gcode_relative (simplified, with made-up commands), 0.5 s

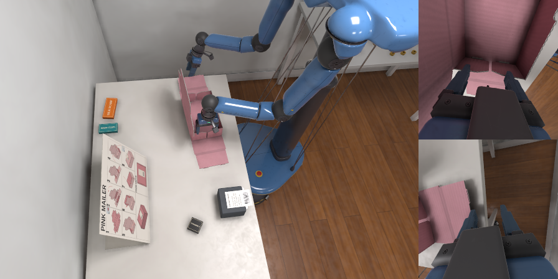R 458 -362 805, 34 14 -93, 1 -99 -15, 54. L 465 82 866, 2 -1 -100, -100 3 -2, 79. Base. Camera 707 859 2180, -16 -47 -87, -97 23 5

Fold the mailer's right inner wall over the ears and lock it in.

T1 G91 G1 X-0.7 Y3.6 Z8.5 A9.9 B0.0 C-0.6 S54.2
T2 G91 G1 X-0.4 Y-0.5 Z0.1 A0.3 B0.1 C0.3 S80.5
